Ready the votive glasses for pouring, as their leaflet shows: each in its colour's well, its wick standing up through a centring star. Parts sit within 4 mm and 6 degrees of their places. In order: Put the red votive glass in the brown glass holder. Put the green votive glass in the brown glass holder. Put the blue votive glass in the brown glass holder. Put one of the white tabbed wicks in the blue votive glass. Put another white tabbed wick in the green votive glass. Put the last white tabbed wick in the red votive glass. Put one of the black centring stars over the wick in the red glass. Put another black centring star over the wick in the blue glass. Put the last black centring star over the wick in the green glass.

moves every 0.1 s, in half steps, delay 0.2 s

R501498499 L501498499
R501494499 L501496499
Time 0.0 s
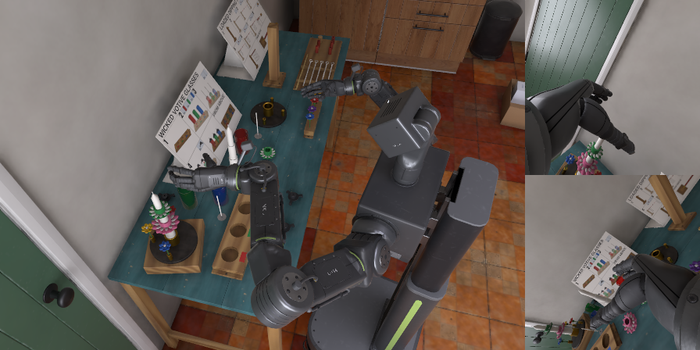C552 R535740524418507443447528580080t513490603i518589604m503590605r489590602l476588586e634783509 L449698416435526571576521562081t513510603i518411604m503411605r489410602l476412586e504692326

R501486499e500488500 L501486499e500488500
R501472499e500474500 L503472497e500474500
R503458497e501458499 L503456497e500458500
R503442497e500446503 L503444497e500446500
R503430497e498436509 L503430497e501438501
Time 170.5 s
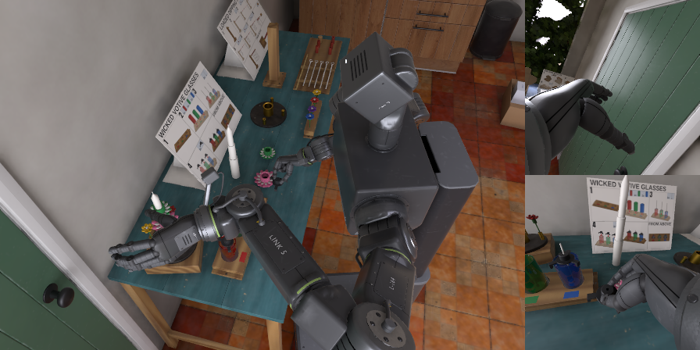C552 R500785473459581458428500570009t513524604i513552605m506538552r492535547l482535543e604733496 L440655342408526530536521591081t513510603i518411604m503411605r489410602l476412586e533649290

R403408481500482500500e372510589
R415426459500476500500e370508573
R431454428501466501500e376516549
R444478399501458501500e381524529
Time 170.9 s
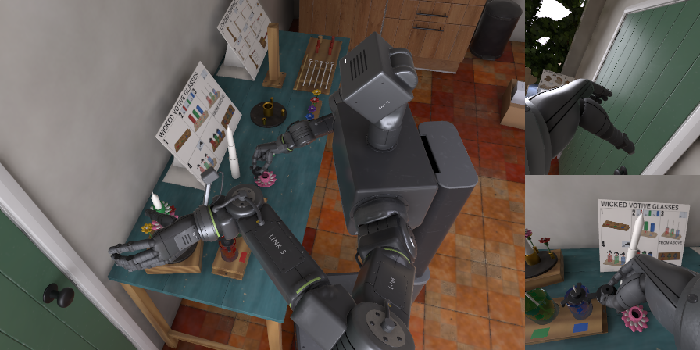C552 R482769471463581454423501563009t513524604i513552605m506538552r492535547l482535543e585735510 L440655342408526530536521591081t513510603i518411604m503411605r489410602l476412586e533649290

R453498383499452501500
R458512377499450501500
R463522378499450501500
R464526385500452500500
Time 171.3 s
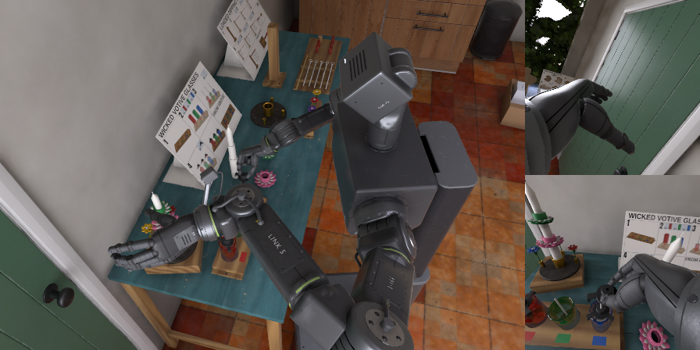C552 R474767457472581448412500547009t513524604i513552605m506538552r492535547l482535543e567740513 L440655342408526530536521591081t513510603i518411604m503411605r489410602l476412586e533649290

R471522405500458500500
R479516429499468501500
R488510457499480501500
hold
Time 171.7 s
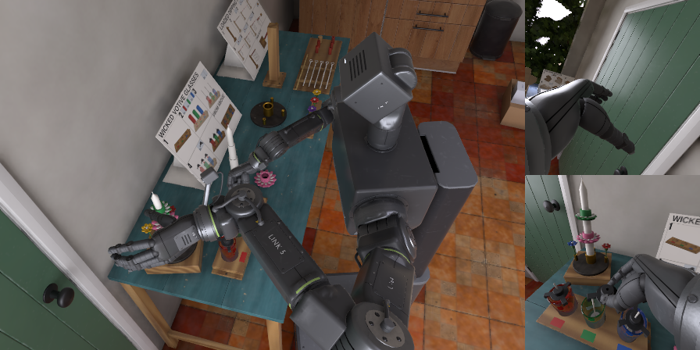C552 R469771440486581444403500525009t513524604i513552605m506538552r492535547l482535543e554745509 L440655342408526530536521591081t513510603i518411604m503411605r489410602l476412586e533649290

R501502490
hold
hold
hold
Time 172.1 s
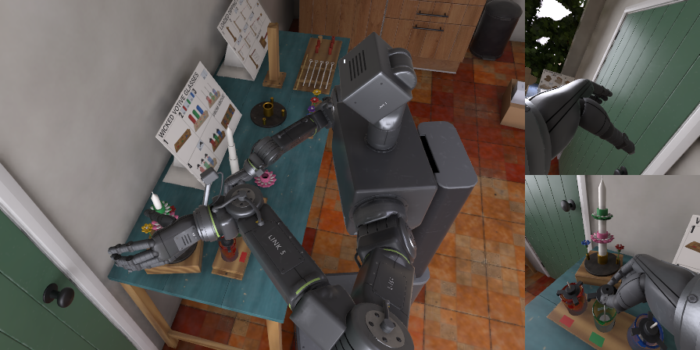C552 R468772436489581442402500519009t513524604i513552605m506538552r492535547l482535543e552746508 L440655342408526530536521591081t513510603i518411604m503411605r489410602l476412586e533649290

hold
hold
hold
R506498500
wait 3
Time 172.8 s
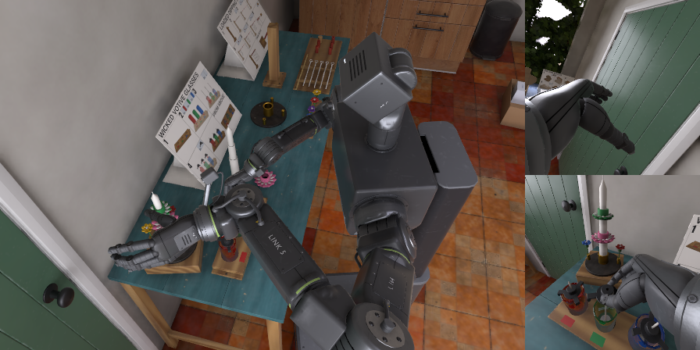C552 R468772436489581442402500519009t513524604i513552605m506538552r492535547l482535543e552746508 L440655342408526530536521591081t513510603i518411604m503411605r489410602l476412586e533649290

hold
R500506500500504500500
R501512499500508500500
R501522499500510500500
R501528499500510500500
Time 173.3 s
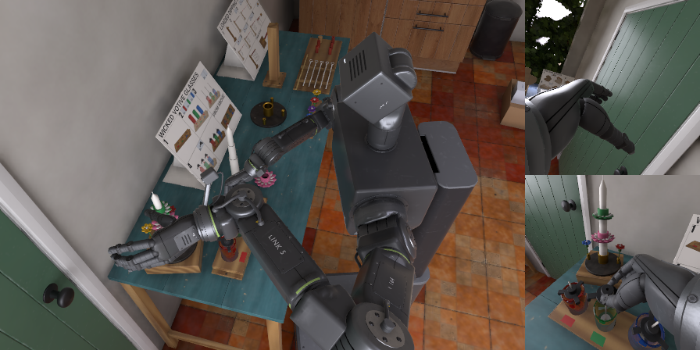C552 R468772436488581442402500520009t513524604i513552605m506538552r492535547l482535543e552747507 L440655342408526530536521591081t513510603i518411604m503411605r489410602l476412586e533649290

R501532499500508500500
R503532500
R503530500
R501530501
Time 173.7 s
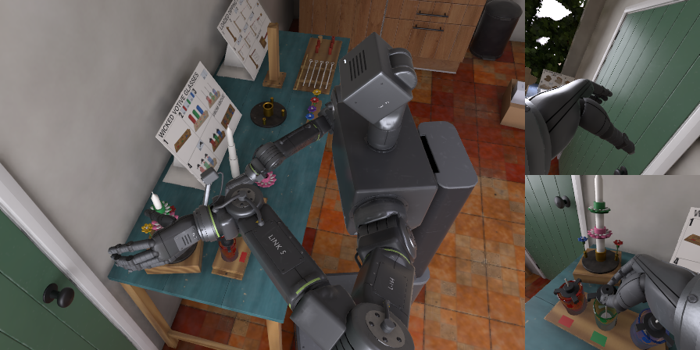C552 R468777436486581443403500524009t513524604i513552605m506538552r492535547l482535543e555749504 L440655342408526530536521591081t513510603i518411604m503411605r489410602l476412586e533649290

R501532501
R501532501
R503530500
R503526500
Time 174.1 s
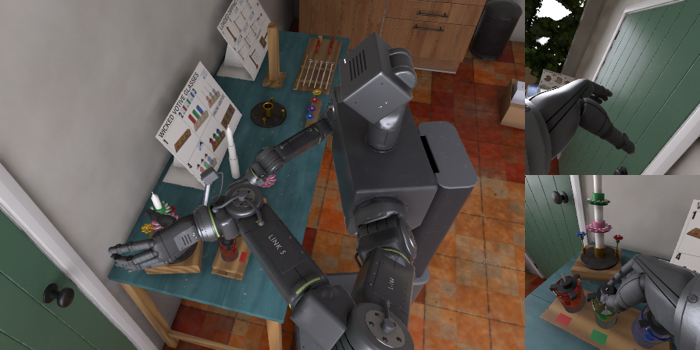C552 R468782436485581443403500525009t513524604i513552605m506538552r492535547l482535543e556750503 L440655342408526530536521591081t513510603i518411604m503411605r489410602l476412586e533649290

R503522500
R501516501
hold
hold
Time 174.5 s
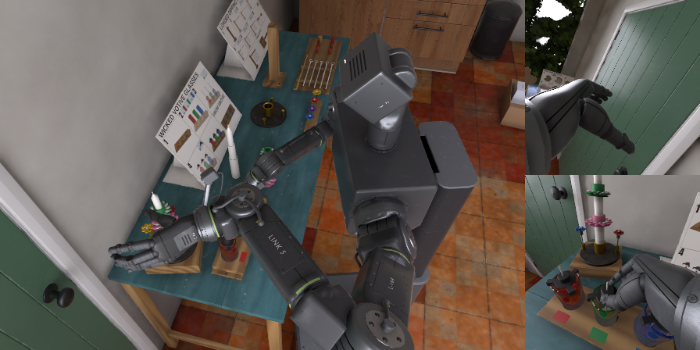C552 R468786436485581443403500525009t513524604i513552605m506538552r492535547l482535543e557751502 L440655342408526530536521591081t513510603i518411604m503411605r489410602l476412586e533649290

hold
R503500500
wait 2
Rt500506499i501494499
R501496501t501500500i500499500e495496506
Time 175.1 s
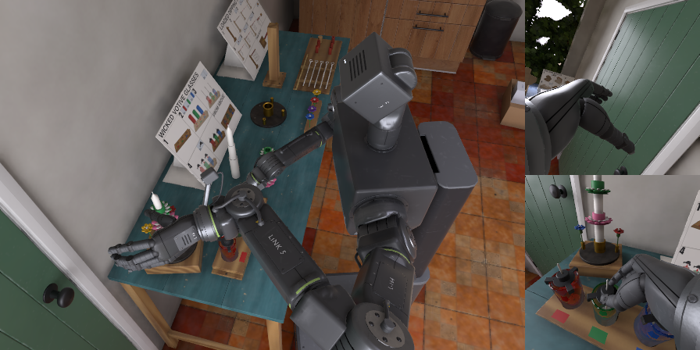C552 R468786436485581443403500525009t513524604i513552605m506538552r492535547l482535543e557751502 L440655342408526530536521591081t513510603i518411604m503411605r489410602l476412586e533649290

R501494501t500499500i500501500
R501494501t500498500i500501500
R501494501t500498500i500502500
R503494500t500498500i500503500
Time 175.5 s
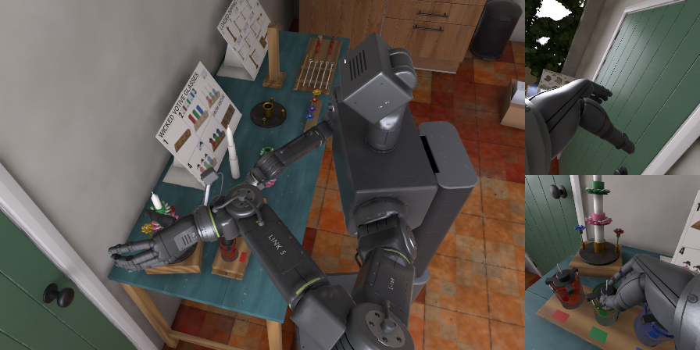C552 R468786436485581443403500525012t513522604i513554606m506538552r492535547l482535543e557751502 L440655342408526530536521591081t513510603i518411604m503411605r489410602l476412586e533649290

R503494500t500494500i500508500m500499504r500499503l500500502
Rt500496500m500499503l500499502
Rm500500505r500498504l500498505
Rm500500505r500499505l500499503
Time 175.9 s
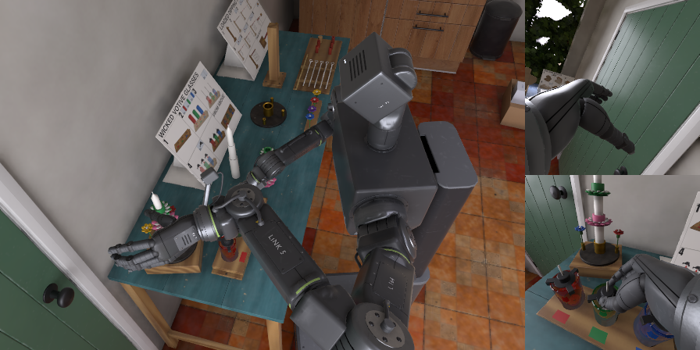C552 R468785436485581443403500525019t513517604i513560606m506537555r492534549l482534544e557750503 L440655342408526530536521591081t513510603i518411604m503411605r489410602l476412586e533649290

Rm500500505
Rm500499504l501500501
R501498501m500499503l500500501
R503492506r500500501
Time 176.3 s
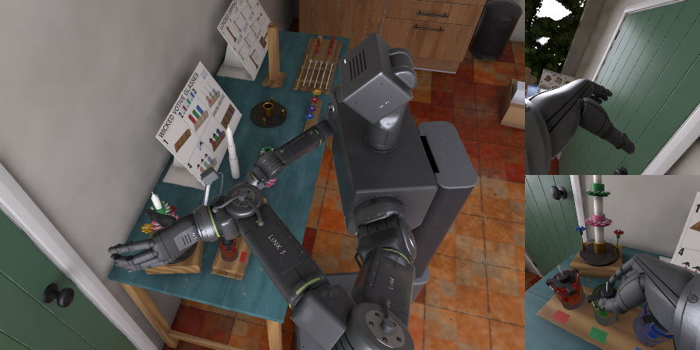C552 R468785436485581443403500525020t513516604i513562606m506537561r492533554l482533547e557750503 L440655342408526530536521591081t513510603i518411604m503411605r489410602l476412586e533649290

R503484511l500500501
R505468524l501500502
R507454537t500498500i500502499
R514444556t500493500i500508499
R520440573t500487500i500513500
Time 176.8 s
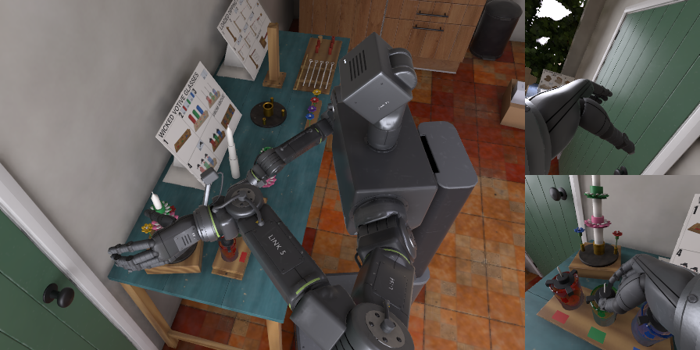C552 R469782438485581443403500525020t513516604i513562606m506536562r492533555l482533549e557748506 L440655342408526530536521591081t513510603i518411604m503411605r489410602l476412586e533649290

R525440591
R528442605
R530444609
R530446606
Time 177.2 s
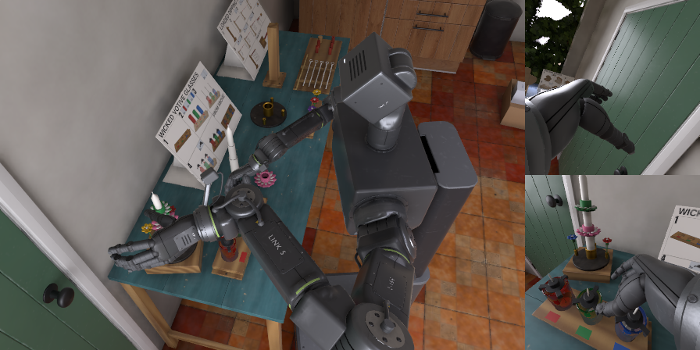C552 R471774449485581443403500525037t513505605i513574606m506536562r492533555l482533550e560735518 L440655342408526530536521591081t513510603i518411604m503411605r489410602l476412586e533649290

R523454584
R518464560
R511478535
hold
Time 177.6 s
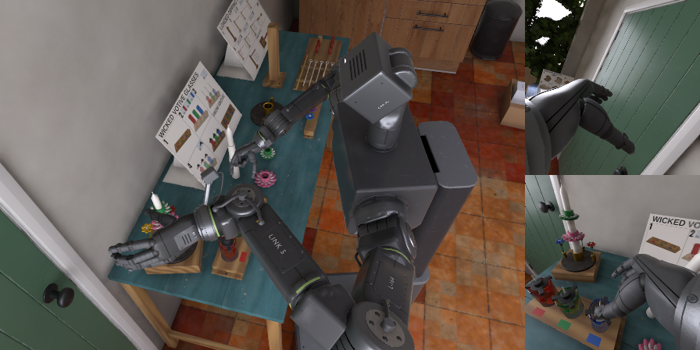C552 R475766465485581443403500525040t513503604i513575606m506536562r492533555l482533550e565715528 L440655342408526530536521591081t513510603i518411604m503411605r489410602l476412586e533649290

hold
hold
R501498501
hold
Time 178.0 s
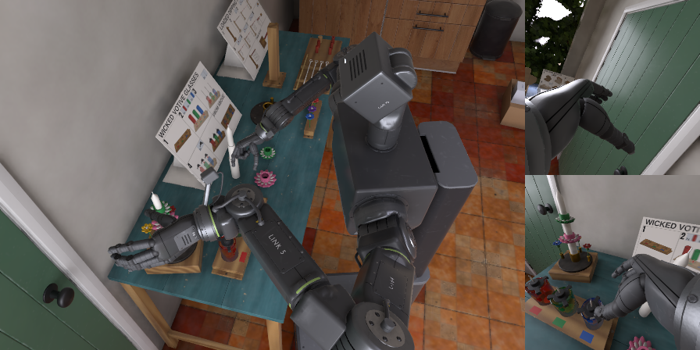C552 R476764468485581443403500525040t513503604i513575606m506536562r492533555l482533550e566712529 L440655342408526530536521591081t513510603i518411604m503411605r489410602l476412586e533649290

hold
hold
hold
hold
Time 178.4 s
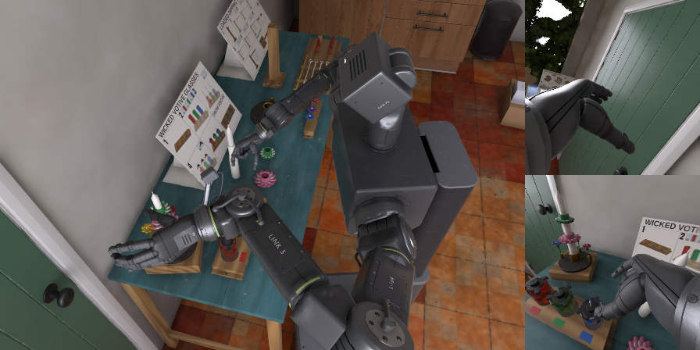C552 R476764468485581443403500525040t513503604i513575606m506536562r492533555l482533550e566712529 L440655342408526530536521591081t513510603i518411604m503411605r489410602l476412586e533649290

hold
hold
hold
hold
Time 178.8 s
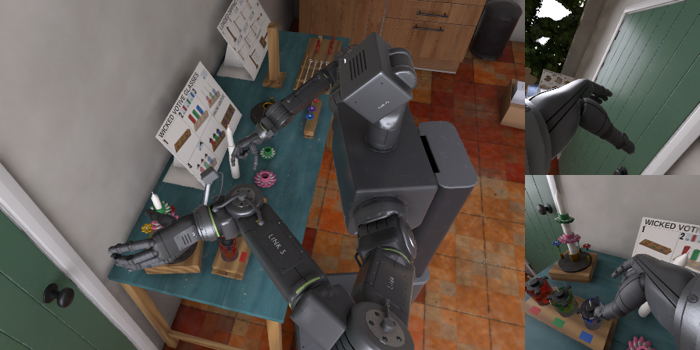C552 R476764469485581443403500525040t513503604i513575606m506536562r492533555l482533550e566712529 L440655342408526530536521591081t513510603i518411604m503411605r489410602l476412586e533649290

done
